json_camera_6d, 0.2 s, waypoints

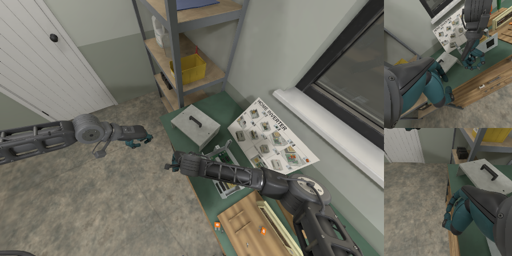R -95 198 663, -36 70 62, -7 -68 73, 0, tips 19 35 106, 21 54 108, 7 45 63, -10 43 56. L -223 74 583, -1 52 85, -88 40 -25, 6, tips 18 -32 106, 18 -62 108, 7 -44 74, -10 -40 66. Base. Head 11 59. Camera 828, 0 -52 -86
{"right": {"position": [-0.095, 0.198, 0.663], "rotation": [-0.929, -0.221, -0.298, -0.071, -0.682, 0.728], "gripper": 0.000, "thumb": [0.019, 0.035, 0.106], "index": [0.021, 0.054, 0.108], "middle": [0.007, 0.045, 0.063], "ring": [-0.010, 0.043, 0.056]}, "left": {"position": [-0.223, 0.074, 0.583], "rotation": [0.470, 0.753, -0.460, -0.883, 0.398, -0.251], "gripper": 0.006, "thumb": [0.018, -0.032, 0.106], "index": [0.018, -0.062, 0.108], "middle": [0.007, -0.044, 0.074], "ring": [-0.010, -0.040, 0.066]}, "base": [0.000, 0.000, 0.000], "head": [0.199, 1.028]}

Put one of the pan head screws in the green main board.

{"right": {"position": [-0.076, 0.191, 0.666], "rotation": [-0.922, -0.085, -0.379, -0.221, -0.687, 0.692], "gripper": 0.000, "thumb": [0.020, 0.042, 0.103], "index": [0.021, 0.047, 0.104], "middle": [0.007, 0.045, 0.063], "ring": [-0.010, 0.043, 0.056]}, "left": {"position": [-0.223, 0.073, 0.583], "rotation": [0.470, 0.753, -0.460, -0.883, 0.397, -0.252], "gripper": 0.006, "thumb": [0.018, -0.032, 0.106], "index": [0.018, -0.062, 0.108], "middle": [0.007, -0.044, 0.073], "ring": [-0.010, -0.040, 0.065]}, "base": [0.000, 0.000, 0.000], "head": [0.200, 1.028]}
